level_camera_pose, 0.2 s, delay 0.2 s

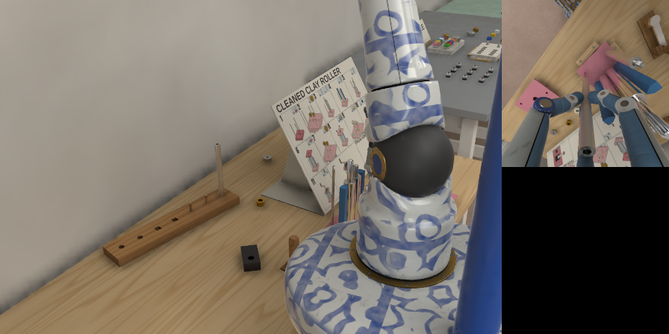R 255 614 1044, -1 100 -1, -93 -1 38, 8, tips 0 -11 146, 11 6 146, -11 6 146. Base. Camera 785, -2 48 87, 100 5 0
R564653511499600499407499538008t500500500i500500500m500500500 B500500500

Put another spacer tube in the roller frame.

R564666511499600499407499538000t500512494i485491491m515492491
